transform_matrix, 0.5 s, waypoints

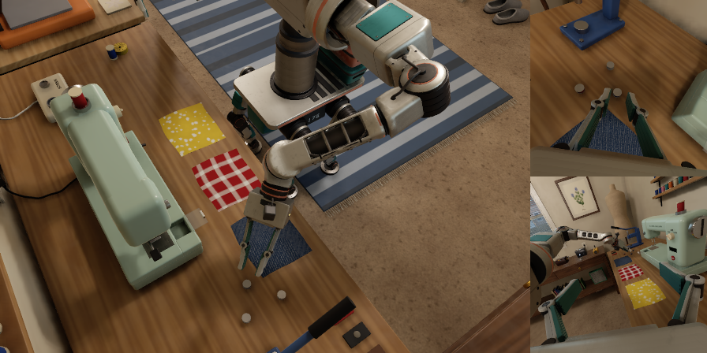R 466 -46 269, 17 98 -12, 98 -18 -9, 144. L 648 662 58, 58 39 -72, 56 -83 0, 32. Camera 838 980 1014, -31 -45 -84, -84 55 2
right matrix: 0.114 0.978 0.172 0.466 0.098 -0.184 0.978 -0.046 0.989 -0.095 -0.116 0.269; gripper: 0.144
left matrix: 0.591 0.565 0.576 0.648 0.404 -0.825 0.395 0.662 0.698 -0.001 -0.716 0.058; gripper: 0.032

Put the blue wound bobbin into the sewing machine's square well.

right matrix: 0.114 0.978 0.172 0.466 0.097 -0.183 0.978 -0.046 0.989 -0.095 -0.116 0.268
left matrix: 0.590 0.565 0.576 0.674 0.404 -0.825 0.395 0.679 0.699 0.000 -0.715 0.028
